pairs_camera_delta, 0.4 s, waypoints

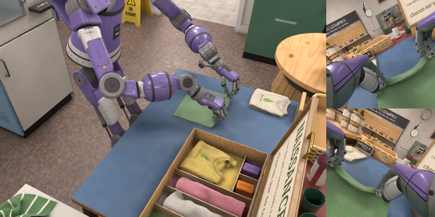R 238 28 1255, 27 69 67, 90 7 -44, 0, tips 18 44 123, 21 60 126, 3 55 125, -12 51 121. L 311 -67 1363, 13 88 46, -84 -15 53, 0, tips 18 -43 123, 22 -58 126, 3 -55 125, -12 -50 122. Base. Camera 1699, 0 -75 -66

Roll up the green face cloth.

R: position x=+7 y=+15 z=+8 rotation rx=-4.3 ry=+5.3 rz=-4.9 thumb thumb_x=+0 thumb_y=+15 thumb_z=-7 index index_x=-1 index_y=-15 index_z=-6 middle middle_x=+1 middle_y=-6 middle_z=-3 ring ring_x=+0 ring_y=-1 ring_z=+0 | L: position x=+7 y=+15 z=+8 rotation rx=-3.6 ry=+4.8 rz=-6.6 thumb thumb_x=+0 thumb_y=-17 thumb_z=-7 index index_x=-2 index_y=+15 index_z=-6 middle middle_x=+0 middle_y=+5 middle_z=-3 | base forward=+0 left=+0 turn_left=+0.0
